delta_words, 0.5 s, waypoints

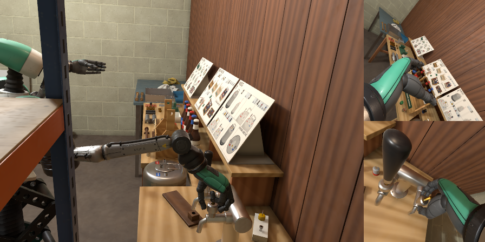R 117 482 708, -1 100 -1, 100 1 -4, 32, tips 14 23 124, 24 70 125, 7 70 125, -10 40 63, -22 40 58. L -406 217 1482, 99 8 -8, -8 -2 -100, 96, tips 15 12 123, 21 -106 124, 4 -106 125, -13 -107 122, -28 -104 102. Base. Camera 1494, 2 31 95, 100 -6 0

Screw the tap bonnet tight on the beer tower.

R right 1 up 1 near 1 tipaway 1 ccw 18 tipright 1 close 8t501503500i500498500m500495500r500500503l501499502 L right 0 B500500500
